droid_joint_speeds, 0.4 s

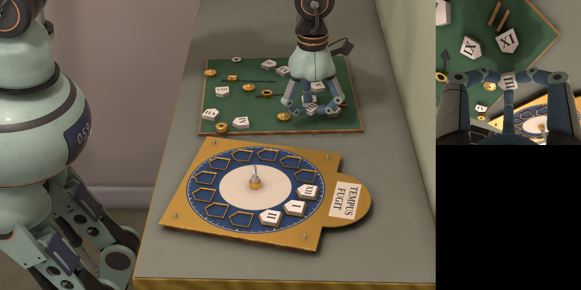R joints -3 42 85 -1 47 82, 559 27 38, -1 0 -100, 20 -98 0, 27, tips 0 -23 132, 19 10 132, -17 11 132. Torso joints 287. Base. Camera 597 -1147 781, -16 80 -57, 99 16 -5

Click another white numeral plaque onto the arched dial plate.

[0.25, -0.17, 0.16, 0.06, 0.01, -0.49, 0.91, 0.000, 0.004, -0.003, -0.004, -0.001, -0.002, 0.002, -0.007, 0.000, 0.000, 0.000, 0.000, 0.000]
